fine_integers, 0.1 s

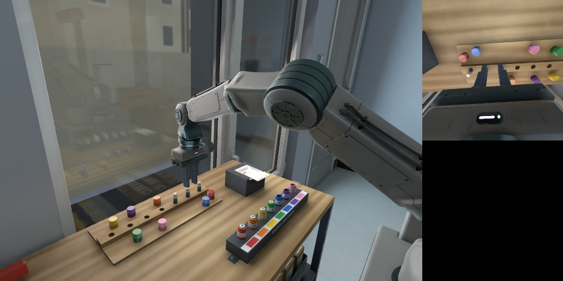R 150 -616 109, 0 0 -100, 100 0 0, 24. Base. Camera 610 -119 485, -70 -63 -33, -67 74 2
14975,-61583,10873,-22214,-22190,51,2380,0,0,0

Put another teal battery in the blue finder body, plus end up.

17361,-65434,9654,-22258,-22241,49,2380,-3,-1,-2
